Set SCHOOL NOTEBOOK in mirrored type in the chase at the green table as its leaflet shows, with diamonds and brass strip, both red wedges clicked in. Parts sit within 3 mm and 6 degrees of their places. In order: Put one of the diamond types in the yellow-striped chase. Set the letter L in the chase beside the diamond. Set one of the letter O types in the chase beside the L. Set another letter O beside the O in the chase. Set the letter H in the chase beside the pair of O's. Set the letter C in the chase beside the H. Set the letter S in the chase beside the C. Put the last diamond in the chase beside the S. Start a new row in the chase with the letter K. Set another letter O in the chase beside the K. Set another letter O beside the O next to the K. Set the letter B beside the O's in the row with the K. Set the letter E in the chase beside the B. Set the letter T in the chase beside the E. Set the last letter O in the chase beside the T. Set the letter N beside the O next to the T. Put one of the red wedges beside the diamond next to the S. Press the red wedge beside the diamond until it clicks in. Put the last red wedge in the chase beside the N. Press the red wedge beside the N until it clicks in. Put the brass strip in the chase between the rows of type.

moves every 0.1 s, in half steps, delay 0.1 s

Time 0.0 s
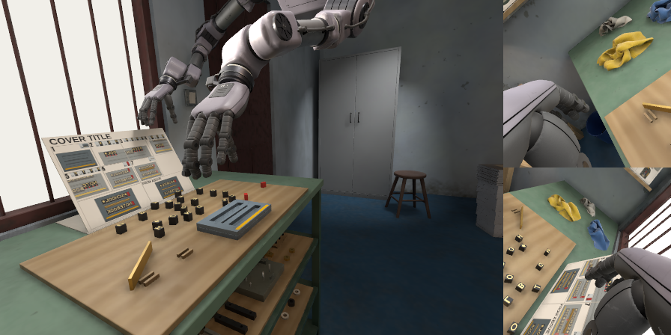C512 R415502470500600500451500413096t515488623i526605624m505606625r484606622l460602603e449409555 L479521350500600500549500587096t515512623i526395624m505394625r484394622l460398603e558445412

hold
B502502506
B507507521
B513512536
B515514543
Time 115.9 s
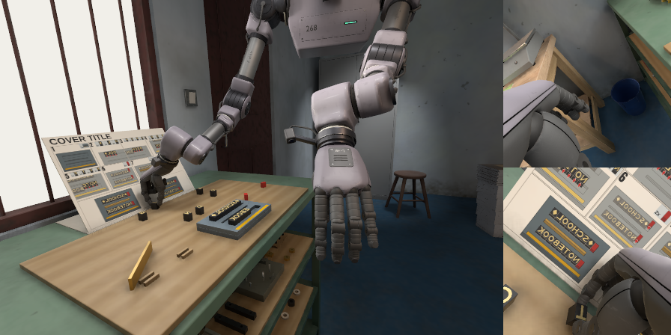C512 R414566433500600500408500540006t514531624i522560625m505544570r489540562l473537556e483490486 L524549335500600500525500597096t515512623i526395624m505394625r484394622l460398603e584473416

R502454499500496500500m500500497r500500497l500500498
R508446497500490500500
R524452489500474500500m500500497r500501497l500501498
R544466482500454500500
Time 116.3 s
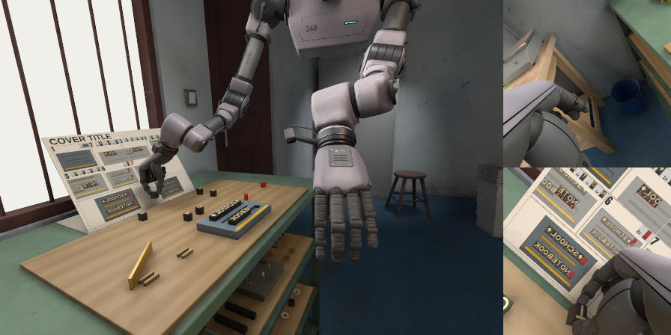C512 R415555432499600500406499534006t514531624i522560625m505544566r489540559l473537554e481490492 L524549335500600500525500597096t515512623i526395624m505394625r484394622l460398603e584473416

R563484477502434499500m500500497r500501498
R574496472502420499500t503512497m500501498r500501499l500501499
R579500468499416498500
R583500467499412498500
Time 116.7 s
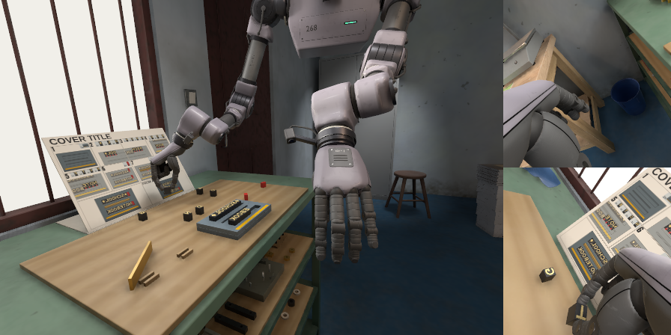C512 R430552427499600501401500483006t514531624i522560625m505544563r488542556l473539552e487490503 L524549335500600500525500597096t515512623i526395624m505394625r484394622l460398603e584473416

R581500468499412498500
R583500467499410498500r500501499l500501499
R583500467499410498500
R580500467499412498500
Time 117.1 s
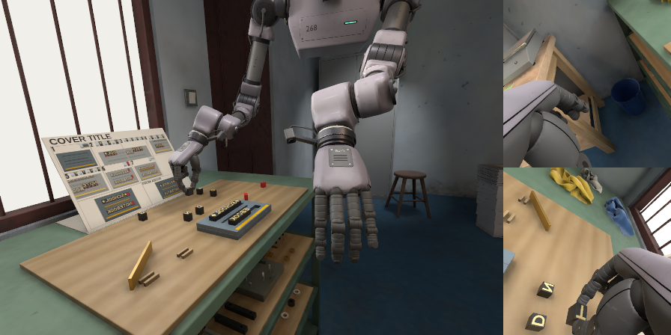C512 R448552420499600501433501426006t514531624i522560625m505545563r488543556l472540551e493490512 L524549335500600500525500597096t515512623i526395624m505394625r484394622l460398603e584473416

R580500467499412498500
R582502466499410498500
R580502467498412497500
R580500467499412496500
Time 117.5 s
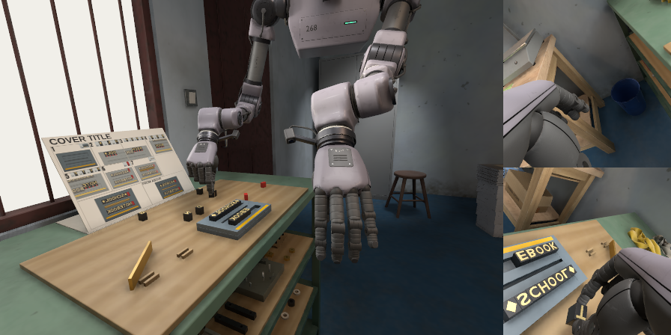C512 R465552413498600501493501400006t514531624i522560625m505545563r488543555l472540551e495491512 L524549335500600500525500597096t515512623i526395624m505394625r484394622l460398603e584473416

R582500466500410497500
R582504466500412497500
R576512468500420497500
R562518473500434497500
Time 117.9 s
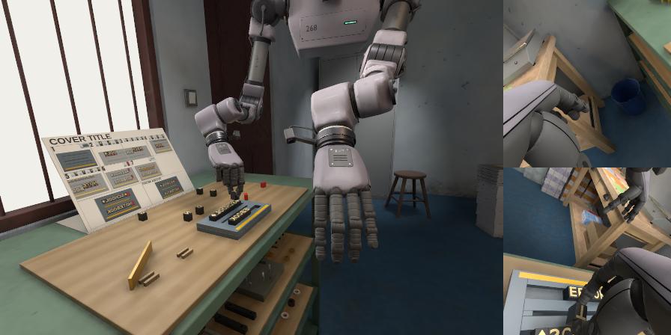C512 R483553406498600500556501417006t514531624i522560625m505545563r488543555l472540551e496493501 L524549335500600500525500597096t515512623i526395624m505394625r484394622l460398603e584473416

R541520481500454497500
R521516491502476499500
R509508498502490499500
hold
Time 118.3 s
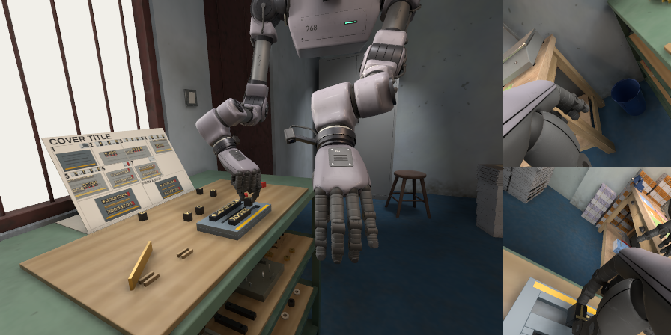C512 R491557403499600500578501437006t514531624i522560625m505545563r488543555l472540551e500495490 L524549335500600500525500597096t515512623i526395624m505394625r484394622l460398603e584473416

Rt504512496
hold
R500502500502502499500
R500506497500506500500
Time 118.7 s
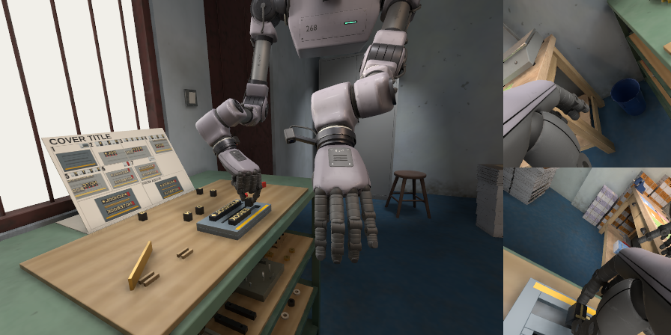C512 R491557403500600500578500437006t515531624i522560625m505545563r488543555l472540551e500495489 L524549335500600500525500597096t515512623i526395624m505394625r484394622l460398603e584473416

R501508494500510500500
R502510496500510500500
R500510497500506500500
R500510500
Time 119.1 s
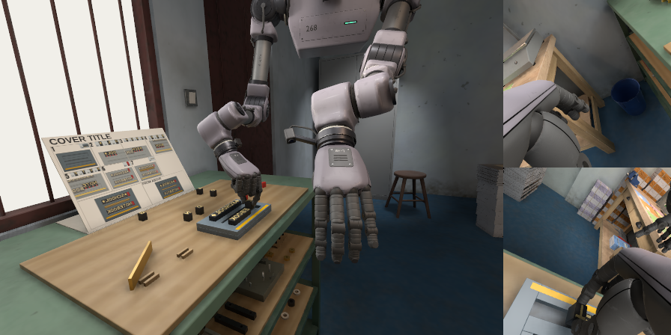C512 R491559402500600500574500433006t516531624i522560625m505545563r488543555l472540551e501496489 L524549335500600500525500597096t515512623i526395624m505394625r484394622l460398603e584473416

R499510498
R499510498
R499510498
R499510498
